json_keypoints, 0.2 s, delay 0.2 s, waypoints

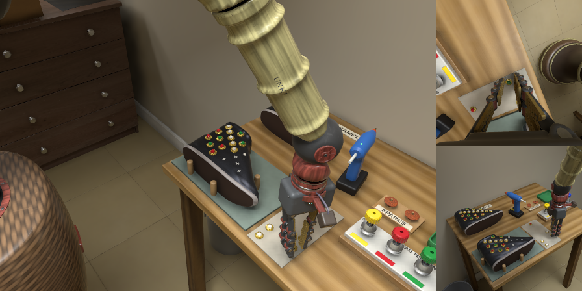R 606 -231 38, 0 0 -100, -98 22 0, 24. Camera 226 -577 694, 38 68 -63, 88 -48 0
{"arm": {"points": [605.5, -230.8, 158.1, 627.3, -235.7, 38.1, 584.4, -226.0, 38.0]}}

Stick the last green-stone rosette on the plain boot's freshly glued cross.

{"arm": {"points": [606.5, -227.6, 146.0, 628.7, -233.0, 26.1, 585.7, -223.4, 25.8]}}
